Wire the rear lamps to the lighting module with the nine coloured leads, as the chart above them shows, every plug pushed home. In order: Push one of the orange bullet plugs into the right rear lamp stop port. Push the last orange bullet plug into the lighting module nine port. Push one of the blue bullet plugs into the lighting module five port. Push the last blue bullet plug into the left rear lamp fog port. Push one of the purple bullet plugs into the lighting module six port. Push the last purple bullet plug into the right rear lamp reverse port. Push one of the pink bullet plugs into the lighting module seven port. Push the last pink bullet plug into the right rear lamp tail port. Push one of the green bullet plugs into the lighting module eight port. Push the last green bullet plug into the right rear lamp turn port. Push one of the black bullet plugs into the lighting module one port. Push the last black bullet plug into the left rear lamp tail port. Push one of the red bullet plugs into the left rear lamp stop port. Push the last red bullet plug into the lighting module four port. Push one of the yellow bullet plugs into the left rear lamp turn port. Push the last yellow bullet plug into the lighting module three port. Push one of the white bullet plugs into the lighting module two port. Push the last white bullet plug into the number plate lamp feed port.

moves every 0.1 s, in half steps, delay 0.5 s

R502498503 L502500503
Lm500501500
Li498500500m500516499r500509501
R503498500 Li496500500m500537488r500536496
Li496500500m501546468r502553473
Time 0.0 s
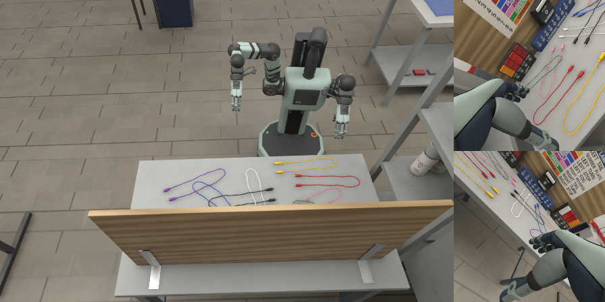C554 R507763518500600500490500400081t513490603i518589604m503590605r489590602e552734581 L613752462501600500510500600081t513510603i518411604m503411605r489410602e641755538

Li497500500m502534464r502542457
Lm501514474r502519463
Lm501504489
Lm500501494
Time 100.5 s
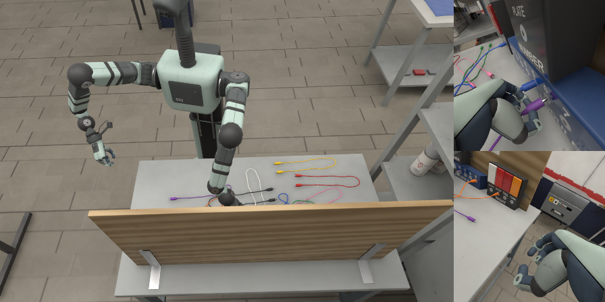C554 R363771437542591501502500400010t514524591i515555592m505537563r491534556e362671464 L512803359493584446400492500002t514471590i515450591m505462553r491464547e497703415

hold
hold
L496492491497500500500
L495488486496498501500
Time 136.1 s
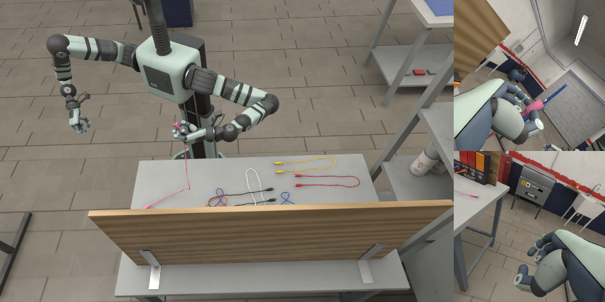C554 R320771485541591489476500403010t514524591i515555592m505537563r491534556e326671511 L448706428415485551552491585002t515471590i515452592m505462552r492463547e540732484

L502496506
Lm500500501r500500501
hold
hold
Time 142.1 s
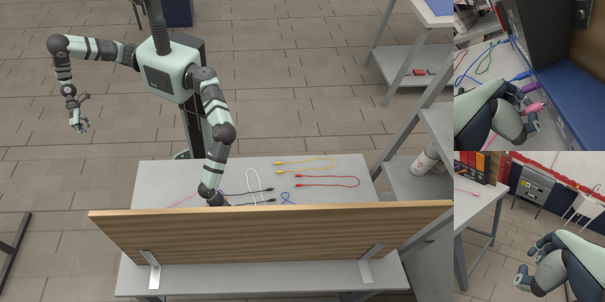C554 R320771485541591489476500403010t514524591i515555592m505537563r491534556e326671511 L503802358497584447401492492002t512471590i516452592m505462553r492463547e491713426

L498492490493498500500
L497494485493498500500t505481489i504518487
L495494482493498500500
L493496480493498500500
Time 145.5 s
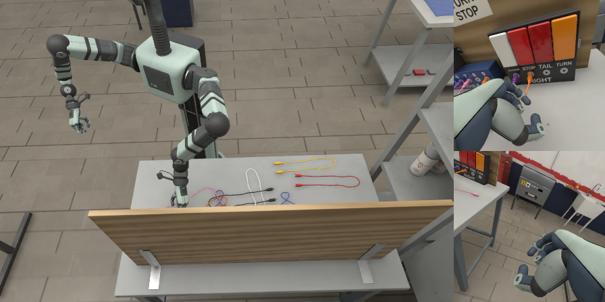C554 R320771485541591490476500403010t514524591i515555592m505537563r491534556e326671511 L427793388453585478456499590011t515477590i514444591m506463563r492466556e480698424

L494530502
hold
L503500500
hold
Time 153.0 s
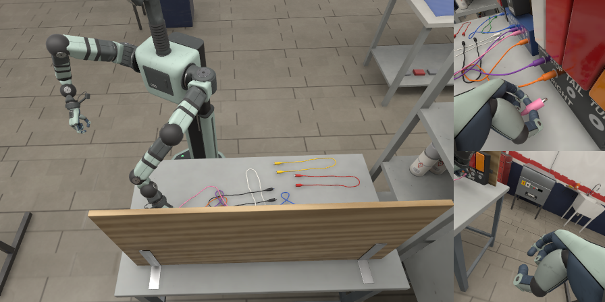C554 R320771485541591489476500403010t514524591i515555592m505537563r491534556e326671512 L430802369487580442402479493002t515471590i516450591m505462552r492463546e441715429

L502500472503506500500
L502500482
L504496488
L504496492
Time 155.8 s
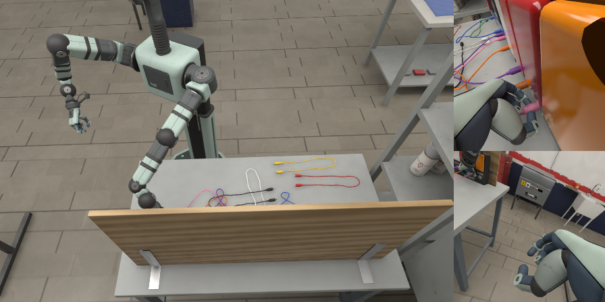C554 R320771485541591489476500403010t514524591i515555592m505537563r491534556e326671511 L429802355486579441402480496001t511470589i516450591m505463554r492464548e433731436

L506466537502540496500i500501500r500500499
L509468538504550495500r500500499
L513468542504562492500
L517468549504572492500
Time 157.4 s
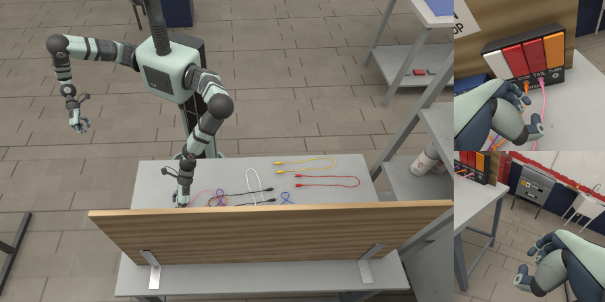C554 R320771485541591490476500403010t514524591i515555592m505537563r491534556e326671511 L437782387451587494473492596010t514477591i514444592m505464563r492466556e492682432

L520482559492566499500
L520482557494548499500
L519482555497524500500
L514486544
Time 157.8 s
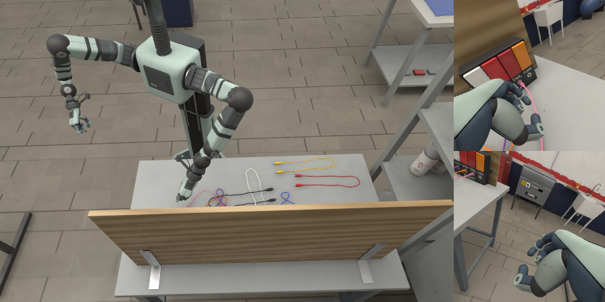C554 R320771485541591490476500403010t514524591i515555592m505537563r491534556e326671511 L441778398457589516527496596010t514477591i514444592m505464563r492466556e507681439

hold
L503498508
hold
hold
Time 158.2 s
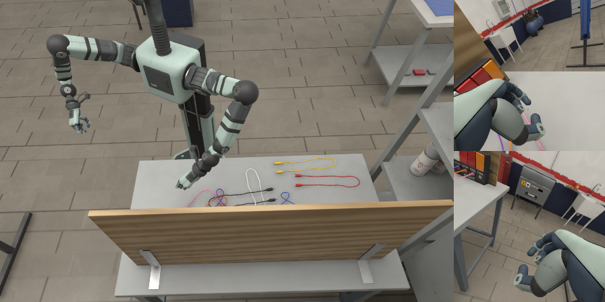C554 R320771485541591490476500403010t514524591i515555592m505537563r491534556e326671511 L445775410468590528567500574010t514477591i514444592m505464563r492466556e512678444

B500502502
B501506507
B501514516
B501522525
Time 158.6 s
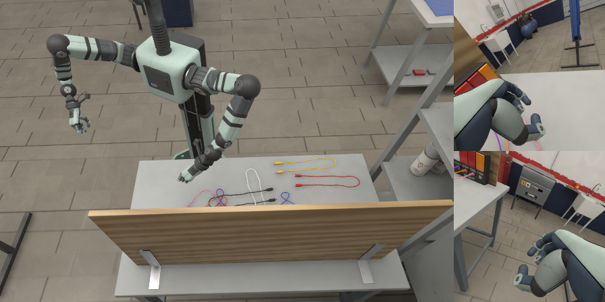C554 R320771485541591489476500403010t514524591i515555592m505537563r491534556e326671511 L447773416469591529569501572010t514477591i514444592m505464563r492466556e513675447

L508502497 B501529534
B502536541
B502543549
B502549555
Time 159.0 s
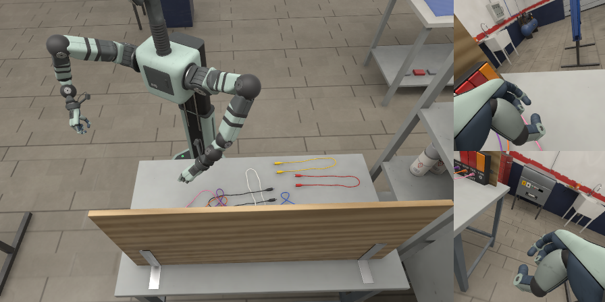C554 R321772484541591490476500403010t514524591i515555592m505537563r491534556e327671510 L448773415469591529568500573010t514477591i514444592m505464563r492466556e515675447

B502554562
B501558567
B501562572
B501565575
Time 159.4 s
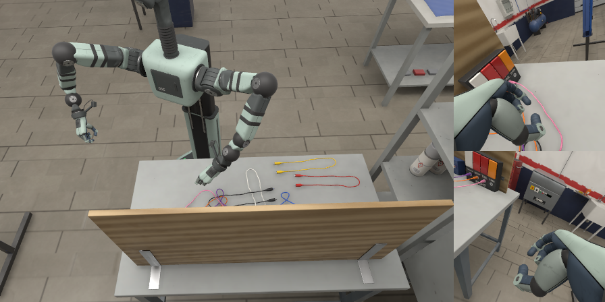C554 R339771465542591494487500401010t514524591i515555592m505537563r491534556e345671489 L473773411466591525560500580010t514477591i514444592m505464563r492466556e539675451

B501568578
B501570579
B501570580
B501570580
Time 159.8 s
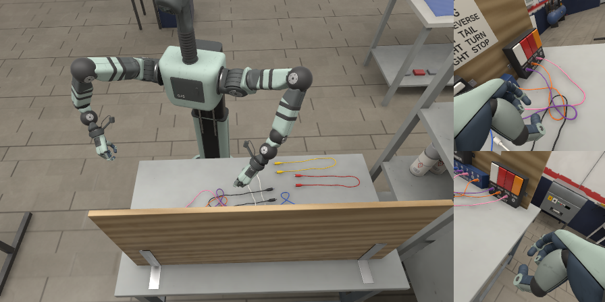C554 R368772441542591501503500400010t514524591i515555592m505537563r491534556e367671469 L509773409463591520547500588010t514477591i514444592m505464563r492466556e565675457

B500569579
B500567577
B501564574
B502561570
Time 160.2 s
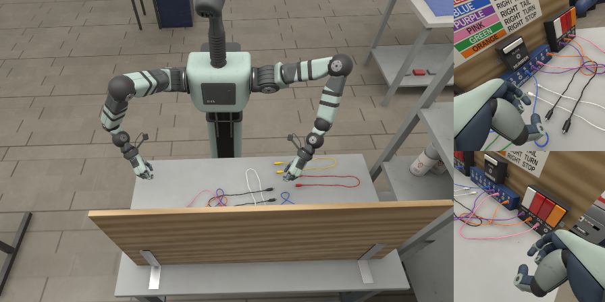C554 R423771414541591511528500404010t514524591i515555592m505537563r491534556e420671438 L567773418459591510524500597010t514477591i514444592m505464563r492466556e614675482

B502556564
B501551559
B501545552
B502540545
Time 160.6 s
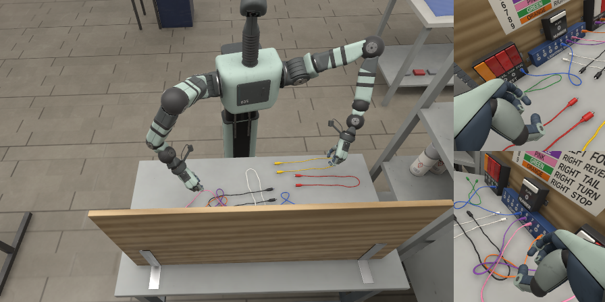C554 R470771404537591519546500411010t514524591i515555592m505537563r491534556e456671428 L611773436458591501504500600010t514477591i514444592m505464563r492466556e639675504

B502533537
B501526530
B501518521
B501510512
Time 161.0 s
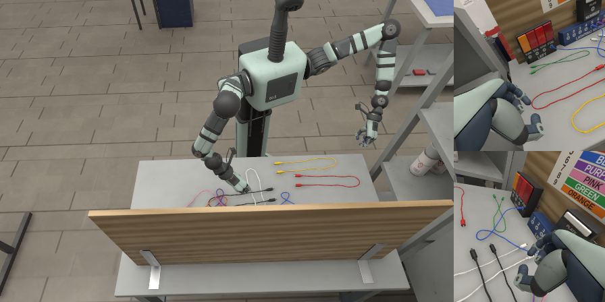C554 R520771402532591527564500423010t514524591i515555592m505537563r491534556e505671423 L651773463458590493483500599010t514477591i514444592m505464563r492466556e666675538

hold
hold
hold
hold
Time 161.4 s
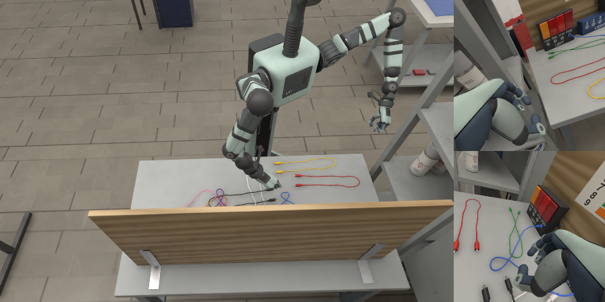C554 R543771405530591529571500429010t514524591i515555592m505537563r491534556e522671424 L668773478459590489474500596010t514477591i514444592m505464563r492466556e674675551

hold
R537508494500502500500
R572518481500506500500
R600528472502518499500
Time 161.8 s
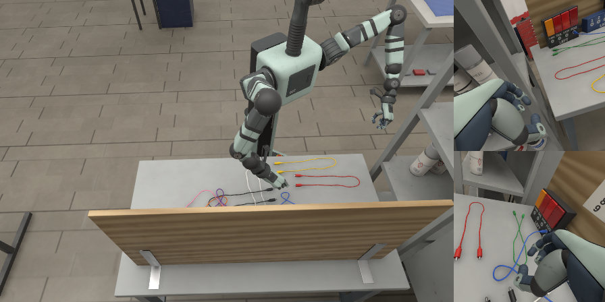C554 R547772406530591530572500431010t514524591i515555592m505537563r491534556e527671424 L670773481460591488472500596010t514477591i514444592m505464563r492466556e676675555

R615532469502530496500
R624534467502540496500
R624534467502546496500
R625534469501548494500
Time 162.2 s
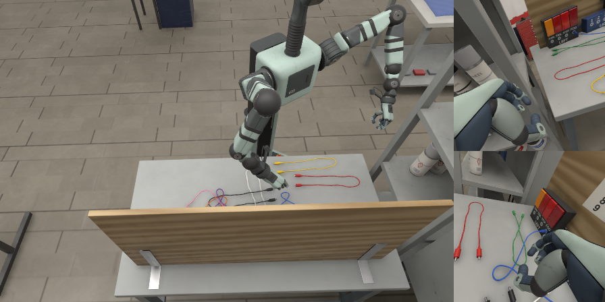C554 R549772405530591530572500430010t514524591i515555592m505537563r491534556e528672424 L670773482460591488472500596010t514477591i514444592m505464563r492466556e676675555

R625534469501550494500
R624534467501550494500
R624532467499550496500e567540529
R624536467498548494500e547558511
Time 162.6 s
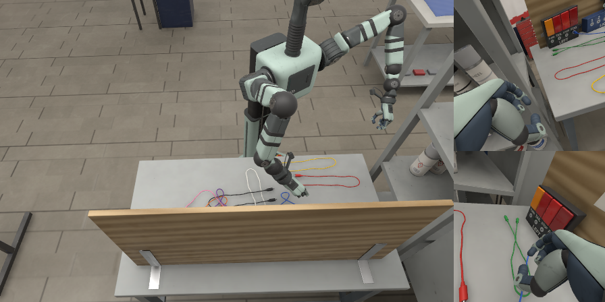C554 R576779397537589525554500416010t514523591i515555592m505537563r491534556e548677427 L671773481460591488472500596010t514477591i514444592m505464563r492466556e676675555

R618538466498544494500e537578501
R597548471499536496500e536596499
R574556477499528498500e526602499
R542558487500516500500e515592497
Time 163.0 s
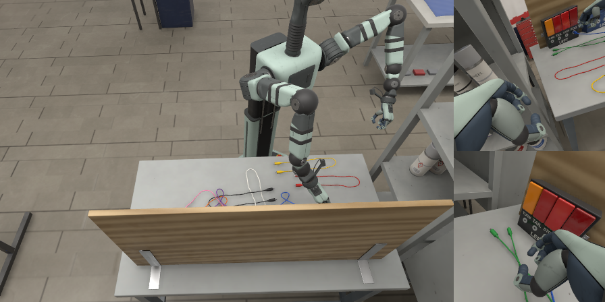C554 R599786391546588514527501404010t514523591i515555592m505537563r491534556e562681433 L671773482459591488472500596010t514477591i514444592m505464563r492466556e676675555

R518552495e511572502
R503530498e504542502
R498512501e502520503
hold
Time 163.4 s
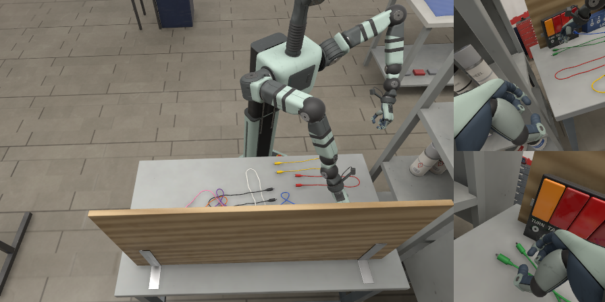C554 R626796383551586498496500400010t514523591i515555592m505537563r491534556e572700434 L671773482459591488472500596010t514477591i514444592m505464563r492466556e676675555

hold
hold
hold
R494498499
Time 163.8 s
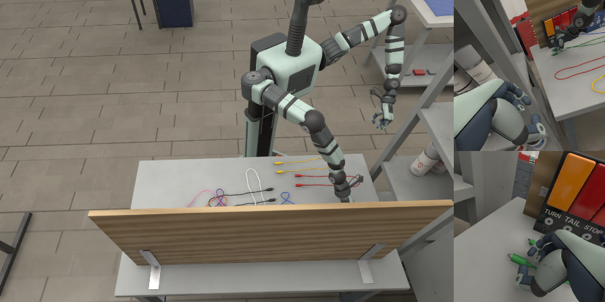C554 R631805382551586496492500400010t514523591i515555592m505537563r491534556e573709434 L671773482459591488472500596010t514477591i514444592m505464563r492466556e676675555

R493498497
hold
hold
hold
R498500501t500502500i500499500
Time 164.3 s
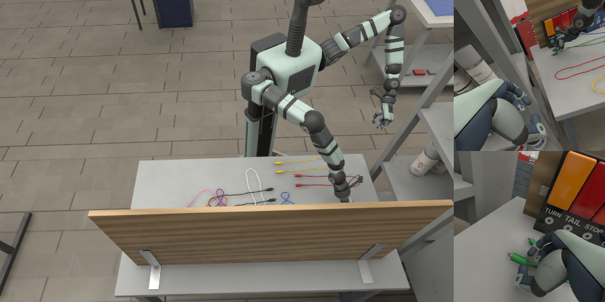C554 R630805382551586496492500400010t514523591i515555592m505537563r491534556e573709434 L671773482459591488472500596010t514477591i514444592m505464563r492466556e676675555

R502504499499498498500t500504499i500497499m500500499r500500499
R505506497499496498500t500501500i500499500m500500499
R504506495499494498500t500501499i500498499
R504506495500494500500t501505498i501495498m500500499r500500498
R502506496500496500500t500498500i500500501r500500499
R502508499t500499501i500500501m500500501r500500501
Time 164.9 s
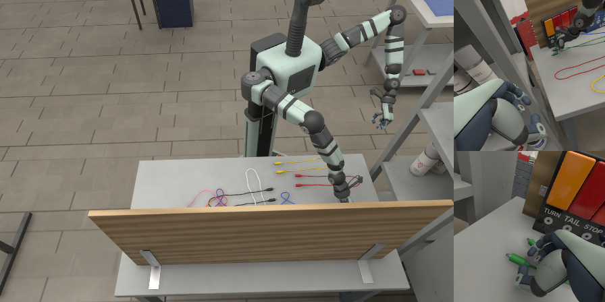C554 R630805382551586496492500400009t514524591i515555592m505537563r491534556e573710434 L671773482459591488472500596010t514477591i514444592m505464563r492466556e676675555

R500508500i500502501
R498508501
R498508501
R498508501
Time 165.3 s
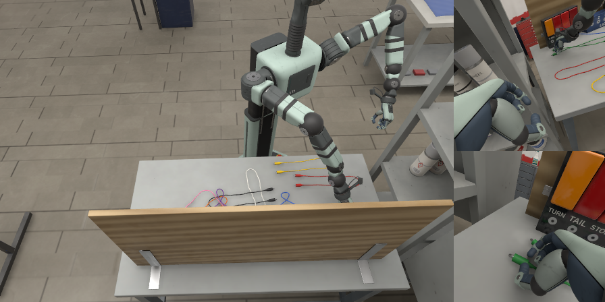C554 R632807380551586497496500400003t515528589i515551590m505537561r491534554e572713434 L671773482459591488472500596010t514477591i514444592m505464563r492466556e676675555

R498508501
R498508501
R498508501
R497498502
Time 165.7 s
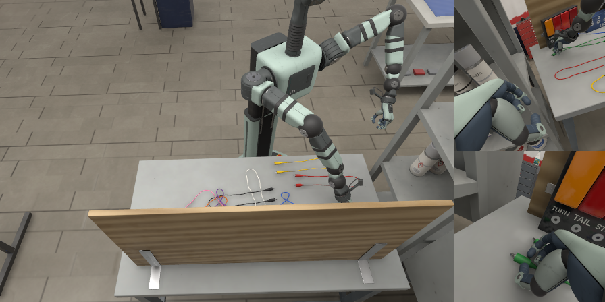C554 R632809380551586498496500400006t515526591i515553592m505536562r491534555e572715434 L671773482459591488472500596010t514477591i514444592m505464563r492466556e676675555

Ri499500500
hold
hold
hold
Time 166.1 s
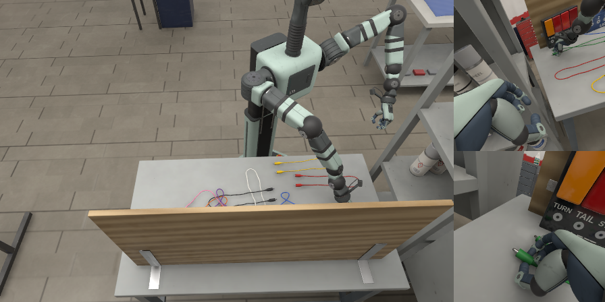C554 R632810380552586498496499400006t515526590i515553591m505536562r491534555e572717434 L671773482459591488472500596010t514477591i514444592m505464563r492466556e676675555

hold
Rt499501500i500499500
Rt500504500i501496500
Ri501495500
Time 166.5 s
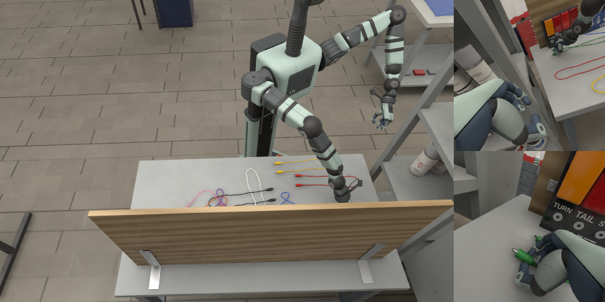C554 R632810380551586498496500400006t515526590i515553591m505536562r491534555e572716434 L671773482459591488472500596010t514477591i514444592m505464563r492466556e676675555

Rt500500499i500499500
R497498500t500505497i500495497m500500499r500500499
Rt501509495i502491495m500500497r500500497
Rt500506498i501494497
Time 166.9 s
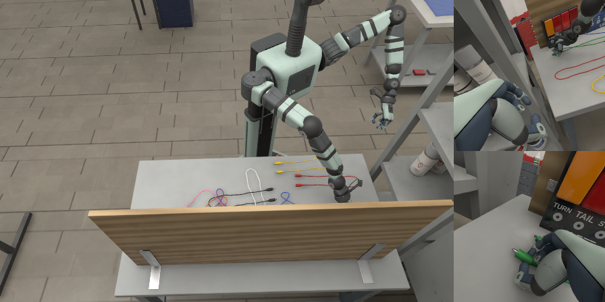C554 R632810380551586498496500400006t515526590i515553591m505536562r491534555e572716434 L671773482459591488472500596010t514477591i514444592m505464563r492466556e676675555

Ri501495498m500500497r500500498
Rm500500497r500500498
Rr500500498
Rm500500497r500500498
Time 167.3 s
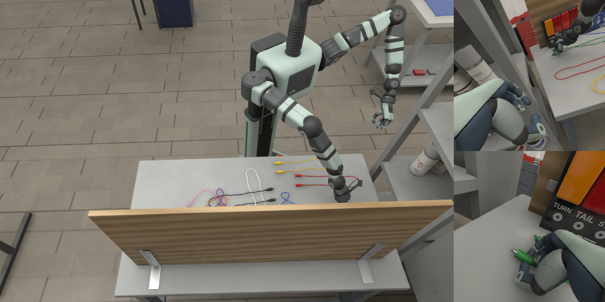C554 R632810380551586498496500400003t515528590i515551592m505536562r491534555e572716434 L671773482459591488472500596010t514477591i514444592m505464563r492466556e676675555

hold
Rm500500498r500500498
R497496502t501506497i501494497m500500498
R497476502t501509496i501492496m500501498r500501498
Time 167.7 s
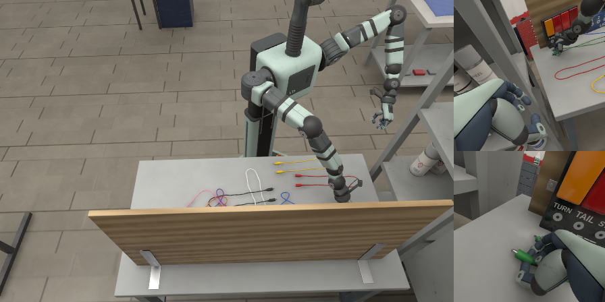C554 R632810380551586498496500400002t514528590i516550591m505537558r492534552e572716434 L671773482459591488472500596010t514477591i514444592m505464563r492466556e676675555

R496450501
R487416502501496492500m500501499r500501499
R473394504504490485500i502491496r500501499
R459382504509484474500t502509496i502491495
R449382507514480464500t502511495i502489494r500501499
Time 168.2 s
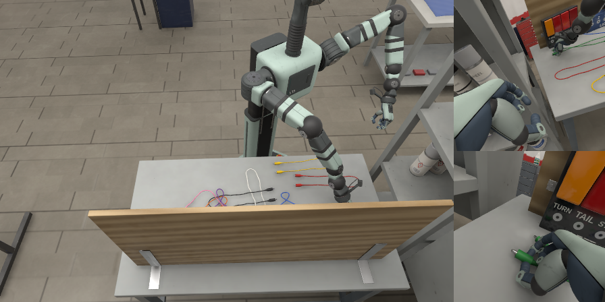C554 R632809380551586498496500400002t514529590i516550591m505537554r492534549e572715434 L671773482459591488472500596010t514477591i514444592m505464563r492466556e676675555

R439384506516478457500t502513493i502487492
R434386507518476456500t502515492i502486491
R434388507521476456500t503517491i503484490
R435388509522478458500t503518490i504483489
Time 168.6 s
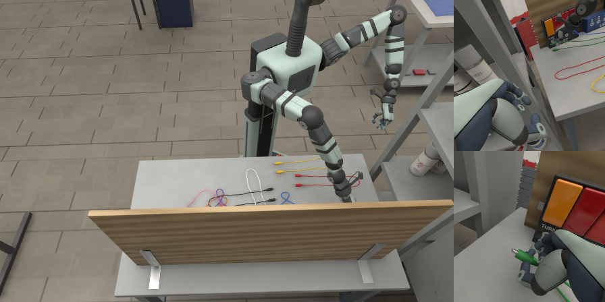C554 R629789381560580503502502400002t514529590i516550591m505538553r491536547e565694430 L671773482459591488472500596010t514477591i514444592m505464563r492466556e676675555

R438388509525478458500
R440386508526478457500
R444386507527480459500
R450384506528482461500e422498501
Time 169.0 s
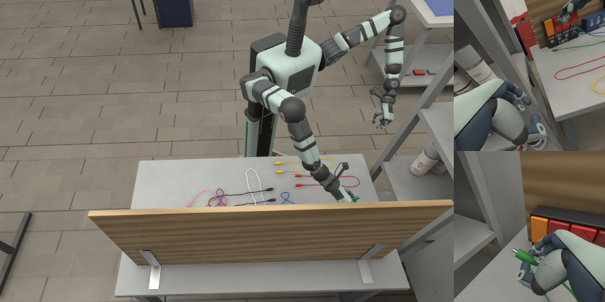C554 R618768383577561520517510402002t514530589i515549591m505538553r491536547e549682425 L670773482459591488472500596010t514477591i514444592m505464563r492466556e676675555

R460382506523484460500
R466380507513486459500
R472378505503488456500t503517491
R476376504497490453500t502512494i503487492m500500499
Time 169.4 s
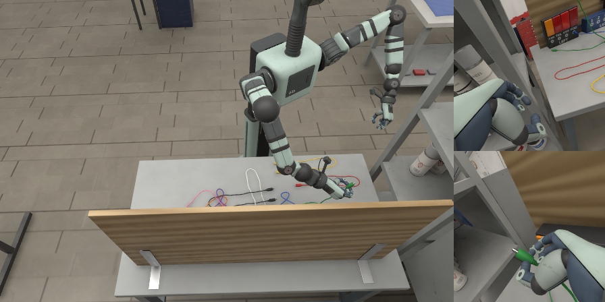C554 R607744385586531540535519408001t514530589i515549591m505538553r491536547e526677421 L671773482459591488472500596010t514477591i514444592m505464563r492466556e676675555

R482378505492498450500t501511495i502488493
R486376505488508448500t501508496i502491495
R487382506479524449500t501509496i500490494
R487390509471540452500t503510495i499490494
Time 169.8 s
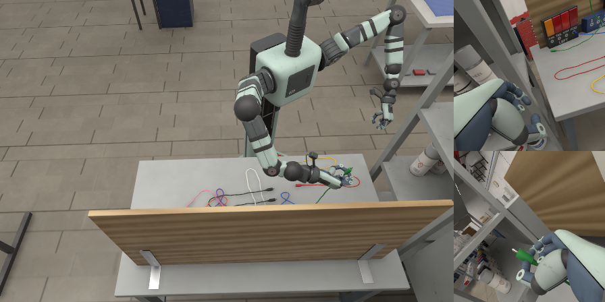C554 R599719387586500551550519416001t514530589i515549591m505538553r491536547e511676422 L670773482459591488472500596010t514477591i514444592m505464563r492466556e676675555

R488392511465548456500t502509496i501491496
R487392509460550460500t502510496e496506498
R487388506464542469500t502509496
R485386503472532478500t502510496i502491495m500500501
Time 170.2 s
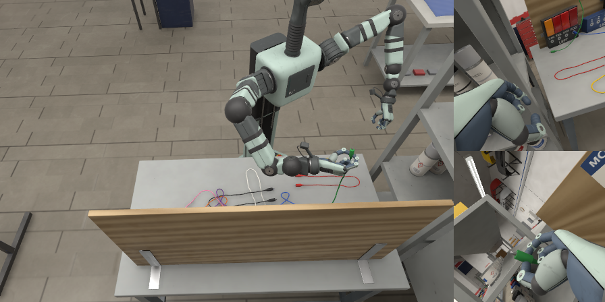C554 R596690387582472549548490413002t513529590i515549591m505538552r491536547e502678423 L670773481459591488472500596010t514477591i514444592m505464563r492466556e676675555

R487394506482518488500t502509496
R490414507t501509496
R492446506
hold
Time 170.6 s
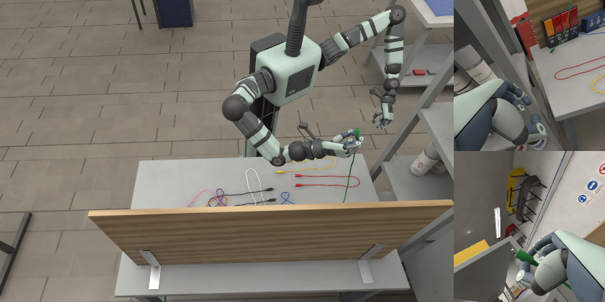C554 R593667388586459530511457410002t514529590i515550592m505538552r491536547e500677424 L671773482459591488472500596010t514477591i514444592m505464563r492466556e676675555

hold
hold
hold
R498498504
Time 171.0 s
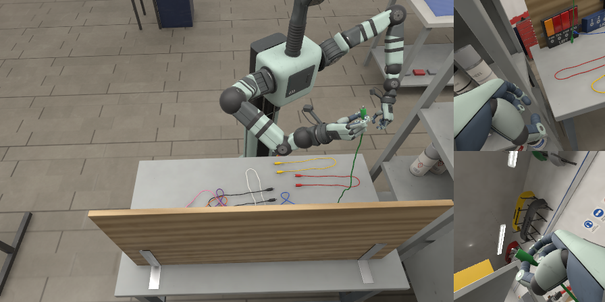C554 R592649389586456527502450414002t514529590i516549592m505538553r491536547e498671428 L670773482459591488472500596010t514477591i514444592m505464563r492466556e676675555

hold
R497498507
R499498506
hold
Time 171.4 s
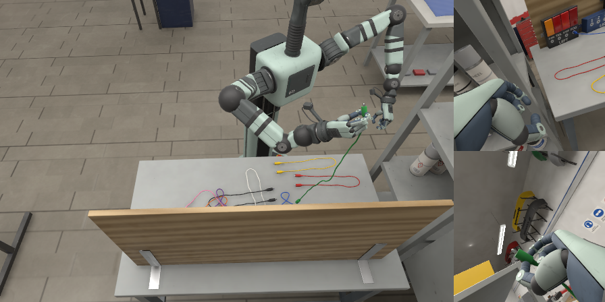C554 R592649388586456527502450413002t514529590i516549592m505538553r491536547e498671429 L671773481459591488472500596010t514477591i514444592m505464563r492466556e676675555

hold
hold
hold
hold
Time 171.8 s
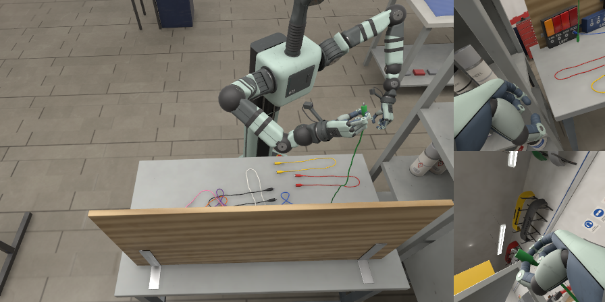C554 R592649389586456527502450413002t514529590i516549592m505538553r491536547e498671429 L670773482460591488472500596010t514477591i514444592m505464563r492466556e676675555

hold
hold
hold
hold
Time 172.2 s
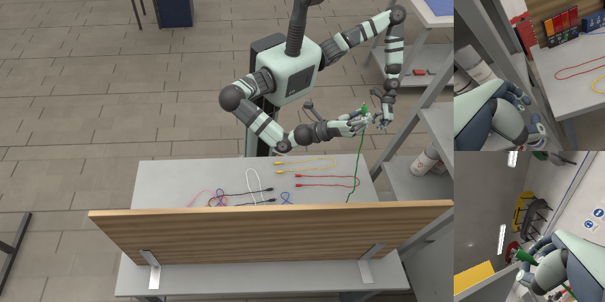C554 R592649389586456527502450413002t514529590i516549592m505538553r491536547e498671429 L671773482459591488472500596010t514477591i514444592m505464563r492466556e676675555

hold
hold
hold
hold
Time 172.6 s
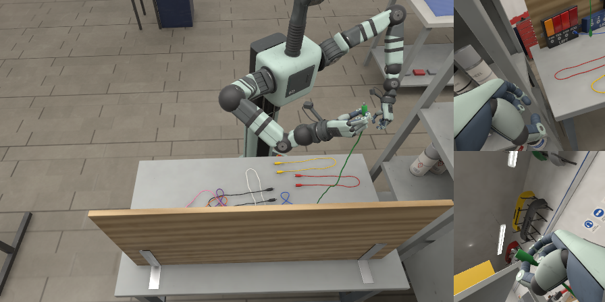C554 R592649389586456527502450413002t514529590i516549592m505538553r491536547e498671429 L670773482459591488472500596010t514477591i514444592m505464563r492466556e676675555

hold
hold
hold
hold
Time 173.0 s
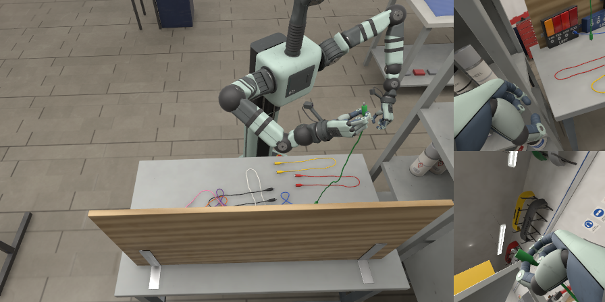C554 R592649389586456527502450413002t514529590i516549592m505538553r491536547e498671429 L670773482459591488472500596010t514477591i514444592m505464563r492466556e676675555

hold
hold
hold
hold
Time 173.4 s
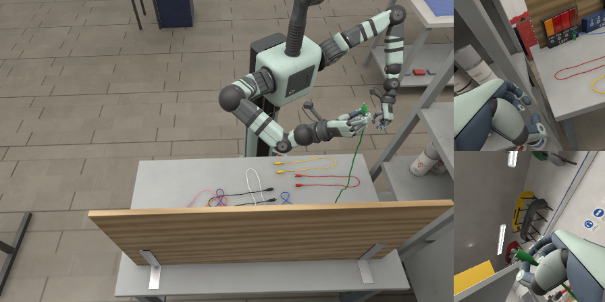C554 R592649389586456527502450413002t514529590i516549592m505538553r491536547e498671429 L670773482459591488472500596010t514477591i514444592m505464563r492466556e676675555

hold
hold
hold
hold
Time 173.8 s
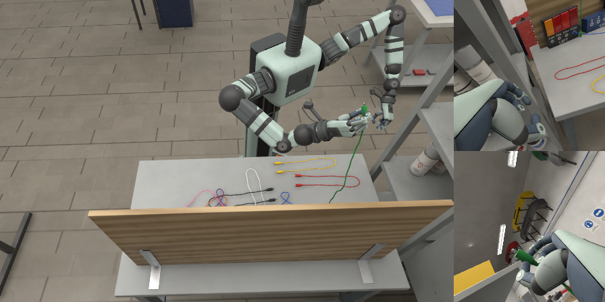C554 R592649389586456527502450413002t514529590i516549592m505538553r491536547e498671429 L670773482459591488472500596010t514477591i514444592m505464563r492466556e676675555

hold
hold
hold
hold
